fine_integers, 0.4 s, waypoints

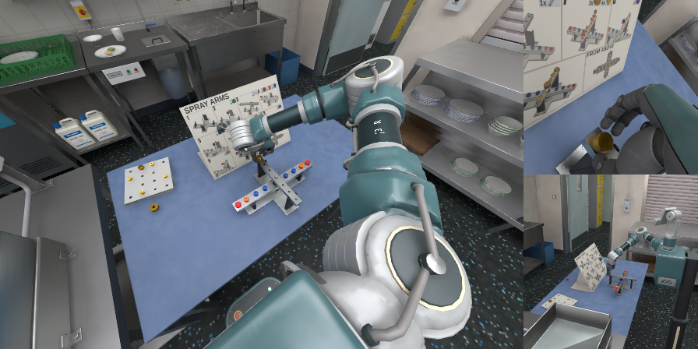R 507 -307 114, -1 0 -100, 39 -92 0, 30, tips 15 25 124, 24 69 125, 6 69 125, -10 40 66, -21 39 60. Base. Head -35 54. Camera 114 -46 650, 48 -33 -82, -57 -82 0
50666,-30679,11408,-30771,-6248,92,2964,1519,2455,12422,2427,6902,12535,605,6937,12518,-1005,4025,6596,-2118,3905,5969,0,0,0,-6072,9491

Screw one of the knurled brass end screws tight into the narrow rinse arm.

50705,-30738,11325,-25272,-18610,-53,2928,1442,2510,12422,2425,6907,12533,603,6942,12515,-1009,4063,6563,-2175,3902,5928,-8,8,5,-6064,9488
